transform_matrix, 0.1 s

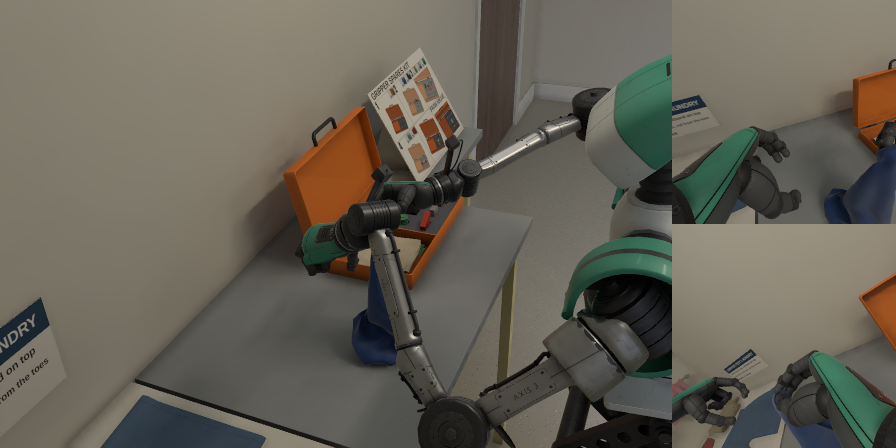R 530 -38 1095, 10 98 -17, 99 -10 3, 0, tips 15 43 122, 23 55 124, 6 55 123, -10 43 56, -22 42 51. L 547 124 1092, 8 -42 -90, -100 -8 -5, 47, tips 15 -16 124, 24 -78 125, 6 -77 125, -10 -40 66, -21 -39 60. Base. Camera 29 1117 1838, 39 -76 -51, -91 -42 -6
right matrix: -0.015 0.994 0.104 0.530 0.174 -0.100 0.980 -0.038 0.985 0.033 -0.172 1.095; gripper: 0.000; thumb: 0.015 0.043 0.122; index: 0.023 0.055 0.124; middle: 0.006 0.055 0.123; ring: -0.010 0.043 0.056; little: -0.022 0.042 0.051
left matrix: 0.050 -0.996 0.080 0.547 -0.902 -0.079 -0.424 0.124 0.429 -0.051 -0.902 1.092; gripper: 0.047; thumb: 0.015 -0.016 0.124; index: 0.024 -0.078 0.125; middle: 0.006 -0.077 0.125; ring: -0.010 -0.040 0.066; little: -0.021 -0.039 0.060
base: 0.000 0.000 0.000

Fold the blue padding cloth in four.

right matrix: -0.015 0.995 0.102 0.530 0.178 -0.097 0.979 -0.037 0.984 0.033 -0.175 1.094; thumb: 0.017 0.051 0.119; index: 0.022 0.050 0.122; middle: 0.005 0.051 0.122; ring: -0.010 0.044 0.056; little: -0.021 0.042 0.051
left matrix: 0.051 -0.995 0.081 0.547 -0.902 -0.081 -0.423 0.124 0.428 -0.051 -0.902 1.091; index: 0.024 -0.077 0.125; little: -0.021 -0.039 0.059
